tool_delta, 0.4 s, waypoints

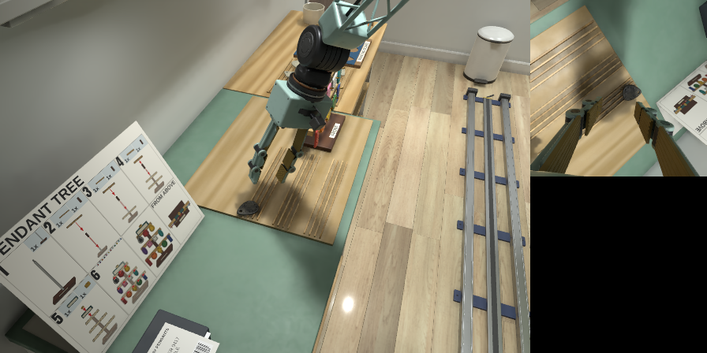R 10 702 771, -33 94 -11, -85 -34 -39, 71. Base. Camera 1656, 0 68 73, 100 0 0

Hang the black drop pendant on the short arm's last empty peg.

R520559551540507489500 B500500500
